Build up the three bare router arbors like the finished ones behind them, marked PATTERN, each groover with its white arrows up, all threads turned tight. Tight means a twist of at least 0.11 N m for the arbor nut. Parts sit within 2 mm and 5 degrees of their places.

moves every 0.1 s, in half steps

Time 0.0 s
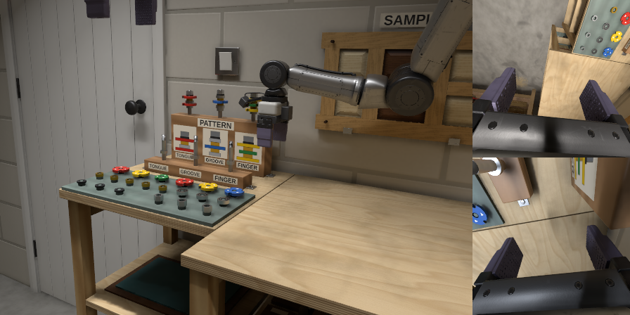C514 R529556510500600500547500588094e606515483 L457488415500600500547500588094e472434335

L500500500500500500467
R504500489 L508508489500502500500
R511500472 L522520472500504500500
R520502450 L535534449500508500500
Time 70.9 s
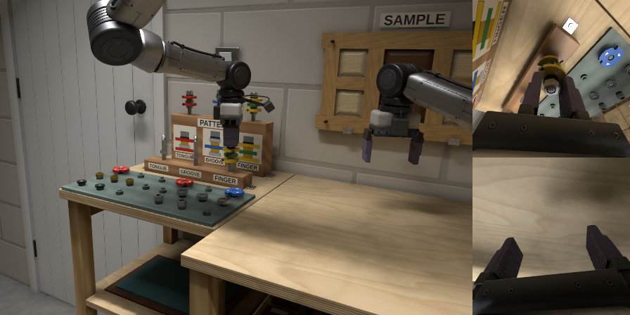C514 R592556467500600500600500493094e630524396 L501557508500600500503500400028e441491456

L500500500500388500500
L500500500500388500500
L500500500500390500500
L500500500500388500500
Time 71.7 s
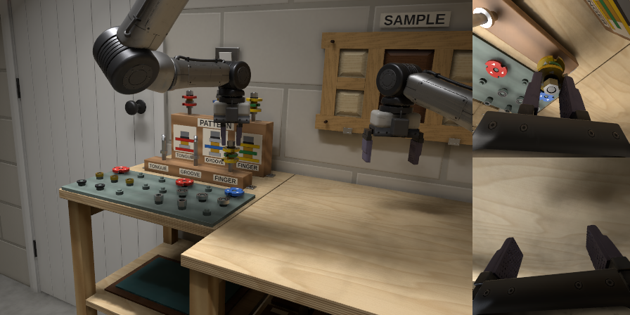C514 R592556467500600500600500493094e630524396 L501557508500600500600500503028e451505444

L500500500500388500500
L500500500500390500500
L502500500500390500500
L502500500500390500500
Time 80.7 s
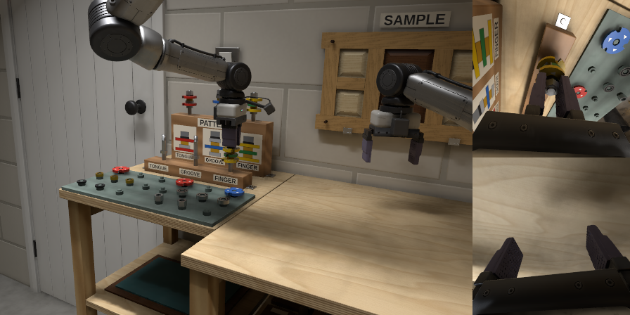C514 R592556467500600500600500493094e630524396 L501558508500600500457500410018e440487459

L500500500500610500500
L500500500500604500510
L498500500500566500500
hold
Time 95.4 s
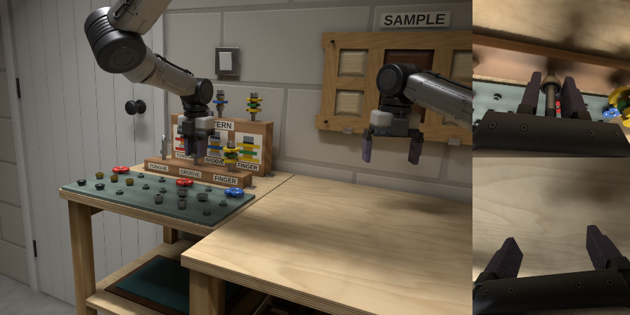C514 R592556467500600500600500493094e630524396 L475569521500600500588500453035e442494452

hold
hold
hold
L491484486
L480468467
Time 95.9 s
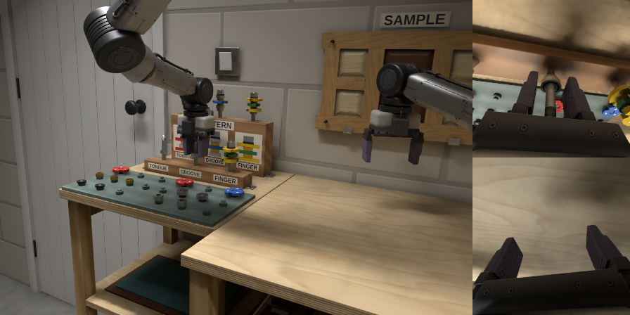C514 R592556467500600500600500493094e630524396 L475568521500600500588500453038e441493452

L461468444
L449478430500500500494
L429496431
L413514442
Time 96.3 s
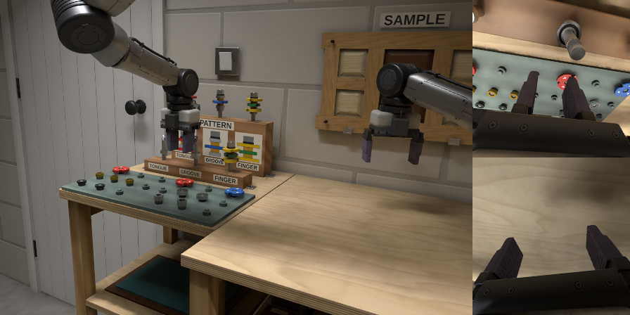C514 R592556467500600500600500493094e630524396 L464563507500600500588500453038e429483441

L410526450
L410534454
L414538458
L424538463
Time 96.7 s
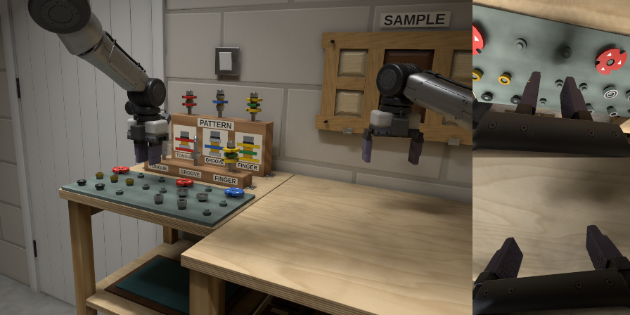C514 R592556467500600500600500493094e630524396 L444570497500600500588500453032e423476434

L443534473
L463528480
L482516491
hold
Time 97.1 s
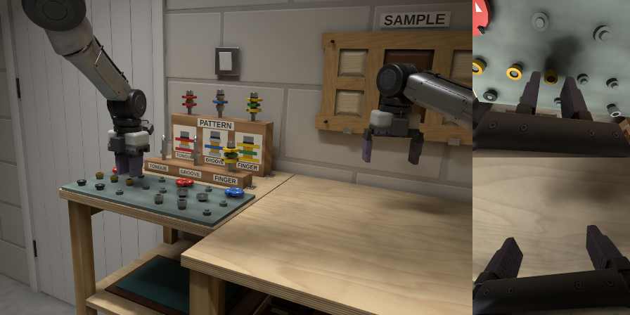C514 R592556467500600500600500493094e630524396 L435576492500600500588500453032e423476432

L500500500
hold
L500502500
L500516500
L502530500500500500494
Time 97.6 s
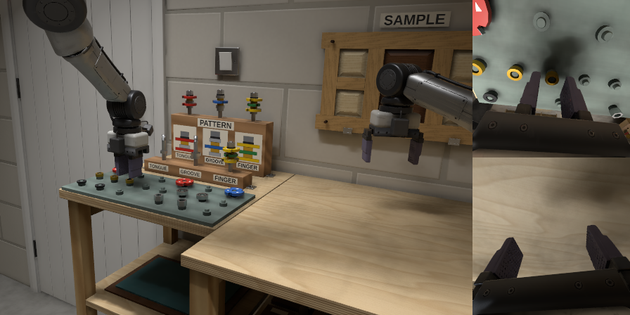C514 R592556467500600500600500493094e630524396 L435577492500600500588500453032e423477432

L502528498
L500514500
hold
hold
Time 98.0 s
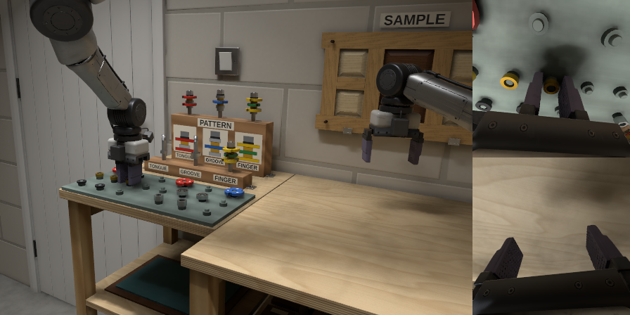C514 R592556467500600500600500493094e630524396 L435581492500600500588500453026e425480432

L500500500500500500486
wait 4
L500500500500500500490
hold
hold
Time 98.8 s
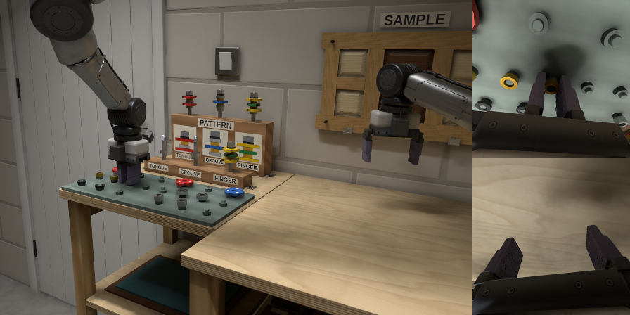C514 R592556467500600500600500493094e630524396 L435581492500600500588500453019e425480432

L502480502
L504458504
L510436510
L523420517
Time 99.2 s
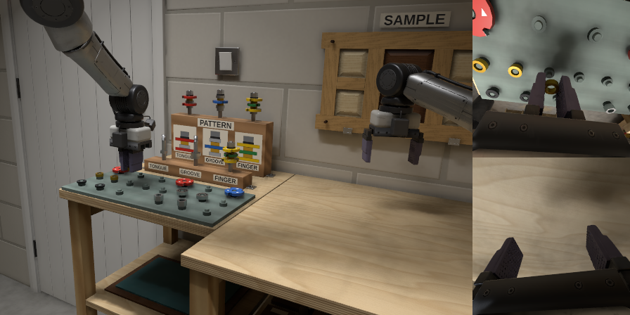C514 R592556467500600500600500493094e630524396 L437570493500600500588500453019e422474432

L541416530
L558422541
L572434551
L579446558
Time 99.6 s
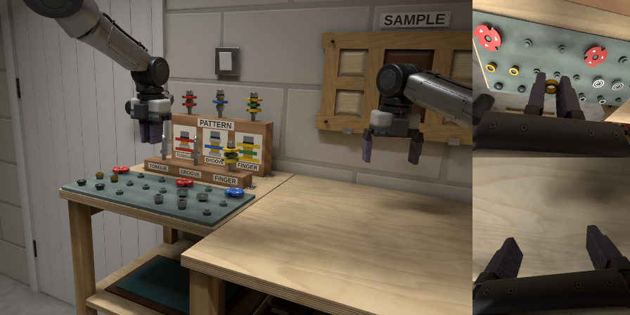C514 R592556467500600500600500493094e630524396 L450554503500600500588500453019e421470435

L583462562
L585474564
L583486560
L575494555
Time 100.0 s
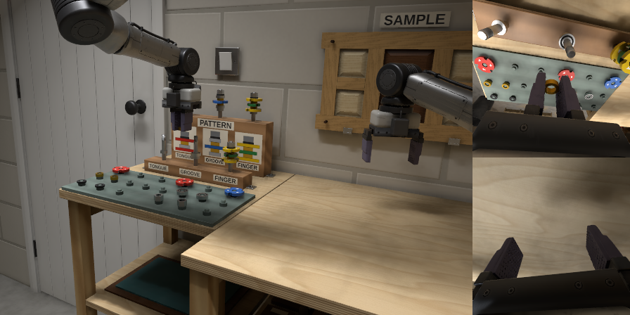C514 R592556467500600500600500493094e630524396 L468549516500600500588500453019e429481446

L556498542
L539500528
L519502513
hold
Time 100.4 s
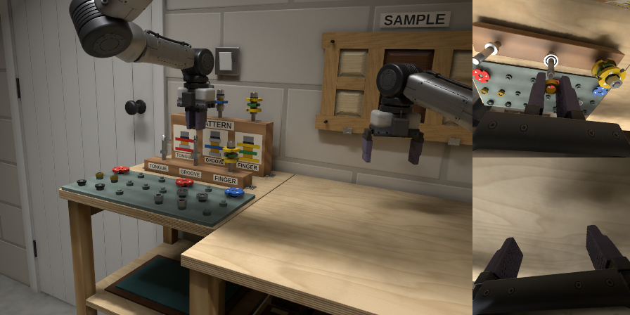C514 R592556467500600500600500493094e630524396 L475549522500600500588500453019e436487452

hold
hold
L500514500
L500528500
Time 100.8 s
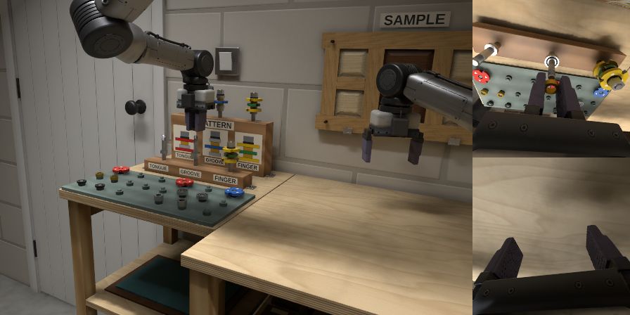C514 R592556467500600500600500493094e630524396 L475551522500600500588500453019e436487452

L502530500
L500528500
L500534500
L500542500
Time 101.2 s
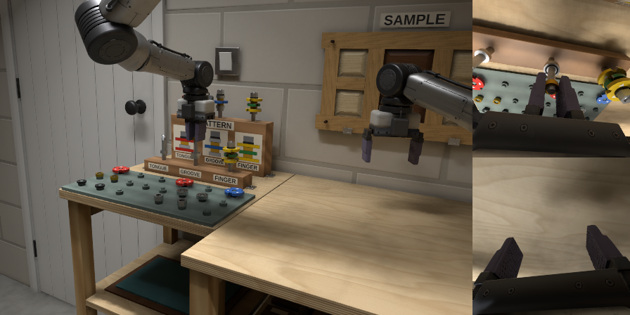C514 R592556467500600500600500493094e630524396 L475557522500600500588500453019e438490452

L500546500
L500542500
L500530500
L500516500500500500512
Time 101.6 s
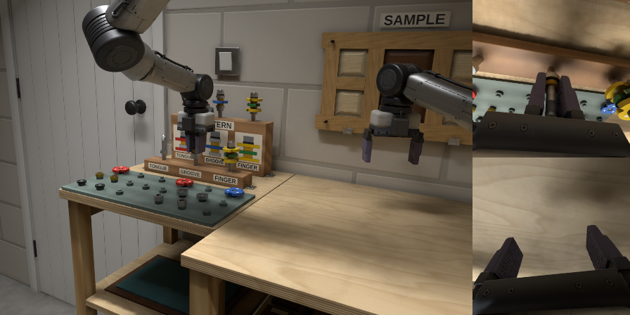C514 R592556467500600500600500493094e630524396 L475566522500600500588500453019e441493452

hold
hold
hold
hold
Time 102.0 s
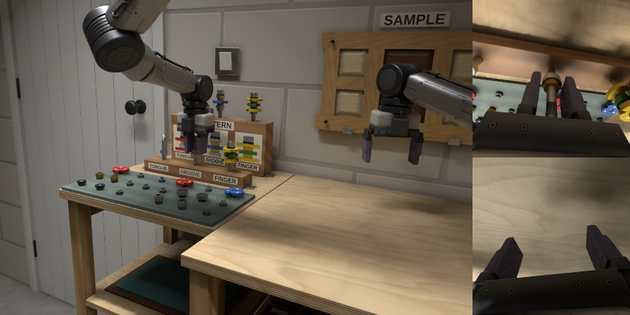C514 R592556467500600500600500493094e630524396 L475567522500600500588500453031e442494452

hold
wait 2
L493484486
L487470469
L477468443
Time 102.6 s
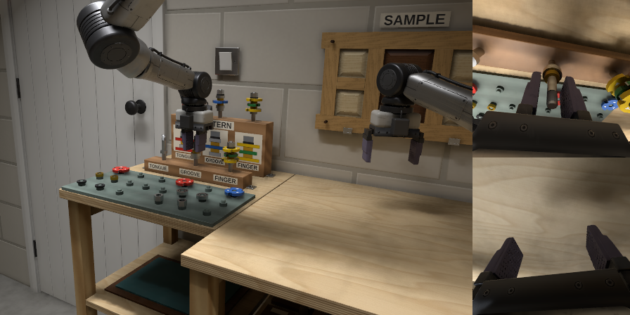C514 R592556467500600500600500493094e630524396 L474563518500600500588500453031e438491450

L485478425500500500530e448458452
L516496417
L550514420
L571526425
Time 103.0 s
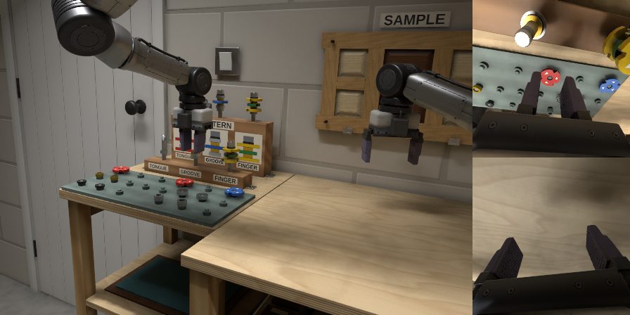C514 R592556467500600500600500493094e630524396 L477562502500600500588500453031e431487440

L573528429
L573530433
L573534435
L569538439
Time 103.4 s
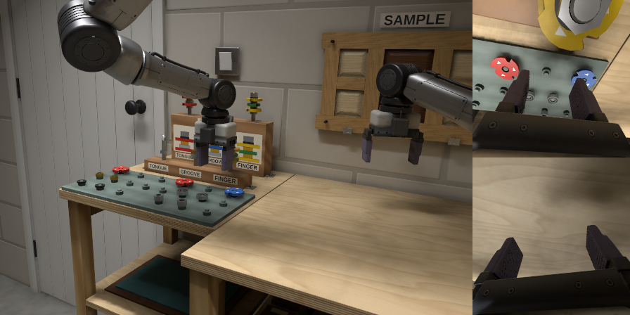C514 R592556467500600500600500493094e630524396 L493569487500600500588500453061e436494435

L560536445
L544530458
L531524471
L515512485
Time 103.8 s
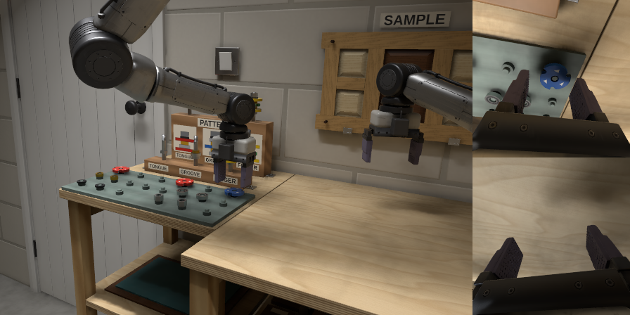C514 R592556467500600500600500493094e630524396 L503575477500600500588500453061e442501431

hold
hold
hold
L498518500
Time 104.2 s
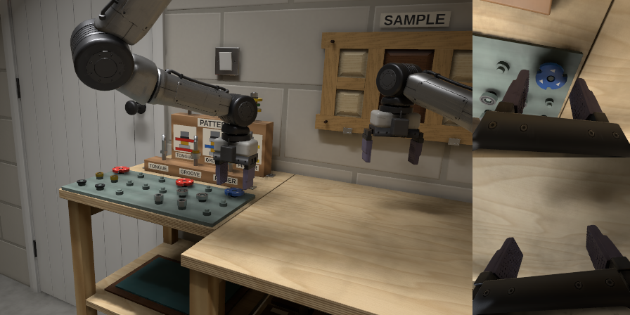C514 R592556467500600500600500493094e630524396 L504576476500600500588500453061e443501430

L498534500500500500492
L500528498
L502514500
hold
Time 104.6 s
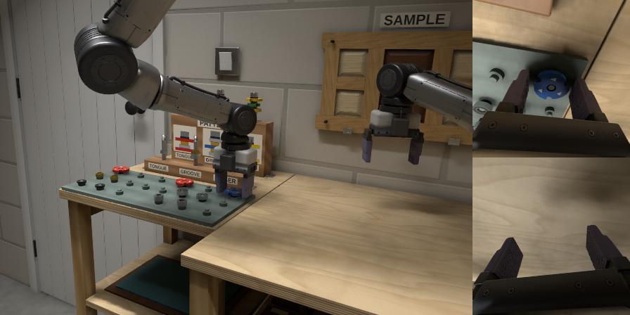C514 R592556467500600500600500493094e630524396 L504581476500600500588500453060e444503430

hold
L500500500500500500487
L498500500
hold
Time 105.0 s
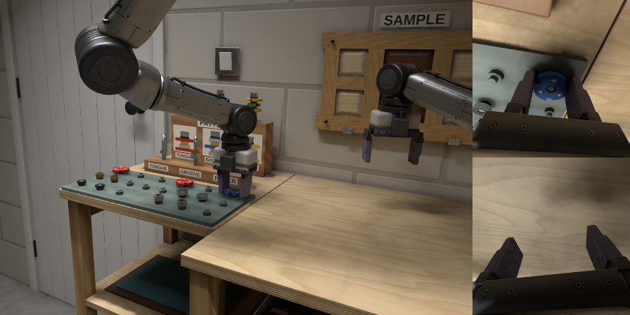C514 R592556467500600500600500493094e630524396 L504581476500600500588500453047e445503430

hold
hold
L500500500500500500490
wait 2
L500482500
L498460502
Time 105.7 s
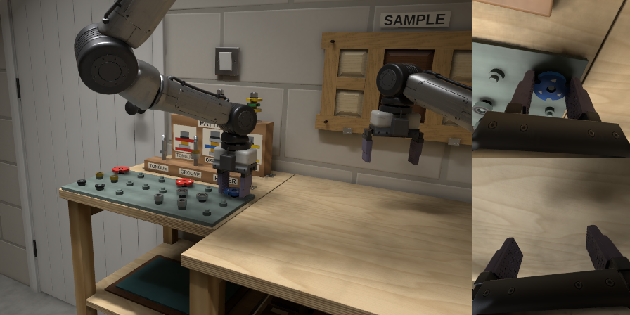C514 R592556467500600500600500493094e630524396 L504580476500600500588500453047e444503430

L492438510
L489420519
L481412533
L474414543
